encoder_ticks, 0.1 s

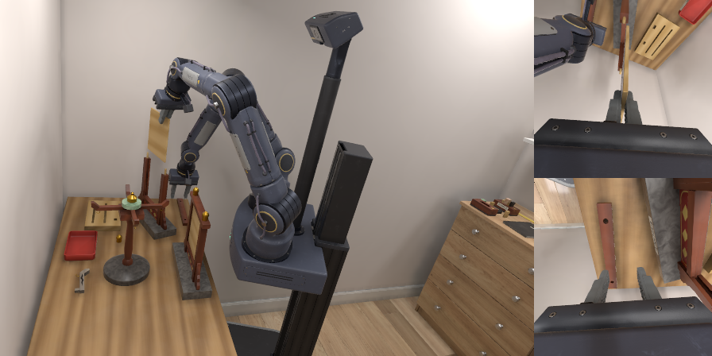R joints -34 49 -41 119 -13 16 81, 423 -234 97, 13 -22 -97, 90 43 2, 44. L joints -28 35 25 74 -30 61 6, 488 -123 434, 32 -36 -88, 76 65 1, 5. Torso joints 570. Base. Camera 169 1124 817, -6 -92 -39, -98 -2 20
1660,2605,1579,3396,1905,2228,2971,44,1734,2448,2331,2895,1706,2742,2117,5,570,0,0,2048

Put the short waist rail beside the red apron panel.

1641,2694,1541,3421,1930,2156,3024,44,1731,2456,2327,2918,1702,2699,2139,0,570,0,0,2048
